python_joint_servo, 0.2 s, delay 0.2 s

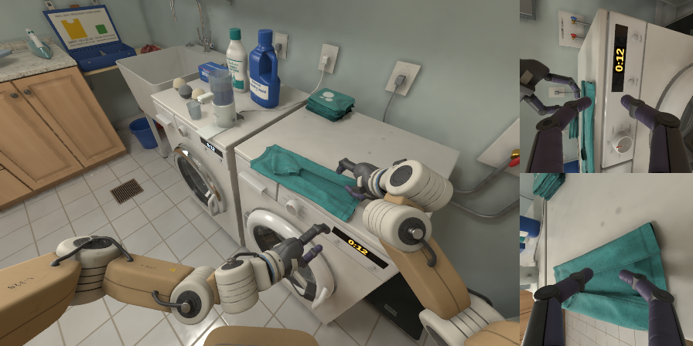R joints 26 11 -33 119 63 -94 121, 500 -210 54, 69 13 -71, -57 -50 -65, 35, tips 0 -26 146, 0 25 147. L joints 45 12 -101 107 27 -42 49, 342 -132 8, 55 -77 -33, -33 17 -93, 40, tips 0 28 146, 0 -28 146. Torso joints 458. Base. Head 3 46. Camera 105 4 478, 69 4 -72, 5 -100 0
right.servo_j([0.461, 0.190, -0.582, 2.072, 1.106, -1.643, 2.113])
right.gripper.move(0.035)
right.move_thumb(0.000, -0.026, 0.146)
right.move_index(0.000, 0.025, 0.147)
left.servo_j([0.779, 0.208, -1.767, 1.864, 0.478, -0.724, 0.849])
left.gripper.move(0.040)
left.move_thumb(0.000, 0.028, 0.146)
left.move_index(0.000, -0.028, 0.146)
torso.move(0.458)
base.move(0.000, 0.000, 0.000)
head.move(0.051, 0.799)

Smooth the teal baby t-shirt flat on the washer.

right.servo_j([0.460, 0.189, -0.581, 2.071, 1.106, -1.642, 2.111])
left.servo_j([0.673, 0.130, -1.776, 1.781, 0.688, -0.693, 0.762])
